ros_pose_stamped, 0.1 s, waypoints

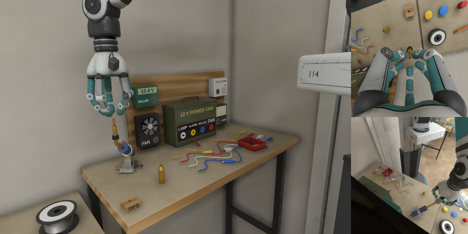R 612 -229 1087, 0 0 -100, 78 -63 0, 29, tips 0 -24 146, 21 -8 147, 14 17 146, -12 19 146, -22 -6 146. Camera 529 363 1194, -14 -96 -23, -99 15 -4
pose: {position: {x: 0.6124, y: -0.2287, z: 1.0875}, orientation: {x: 0.902, y: 0.431, z: 0.001, w: 0.002}}
gripper: {position: 0.0294}
thumb: {thumb_x: 0.0000, thumb_y: -0.0238, thumb_z: 0.1465}
index: {index_x: 0.0212, index_y: -0.0076, index_z: 0.1466}
middle: {middle_x: 0.0136, middle_y: 0.0171, middle_z: 0.1463}
ring: {ring_x: -0.0124, ring_y: 0.0187, ring_z: 0.1464}
little: {little_x: -0.0216, little_y: -0.0065, little_z: 0.1461}

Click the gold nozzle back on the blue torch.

pose: {position: {x: 0.5976, y: -0.2276, z: 1.1002}, orientation: {x: 0.901, y: 0.433, z: -0.001, w: 0.001}}
gripper: {position: 0.0499}
thumb: {thumb_x: 0.0000, thumb_y: -0.0348, thumb_z: 0.1465}
index: {index_x: 0.0322, index_y: -0.0106, index_z: 0.1467}
middle: {middle_x: 0.0201, middle_y: 0.0271, middle_z: 0.1463}
ring: {ring_x: -0.0199, ring_y: 0.0277, ring_z: 0.1468}
little: {little_x: -0.0326, little_y: -0.0104, little_z: 0.1466}
